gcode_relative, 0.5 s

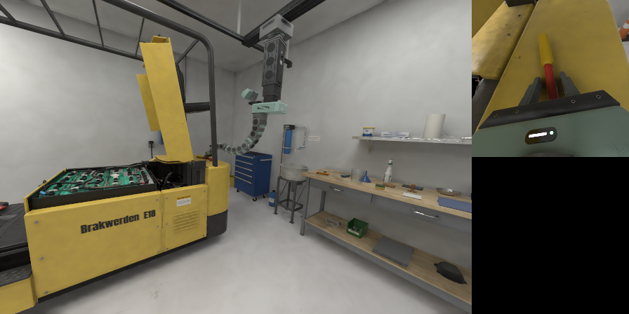R 859 108 220, 77 4 -64, 5 -100 0, 46. Base. Camera -780 1501 561, 62 -78 -14, -78 -63 5

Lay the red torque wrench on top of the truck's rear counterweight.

G91 G1 X-9.2 Y-0.7 Z18.5 A0.0 B0.0 C0.0 S46.5
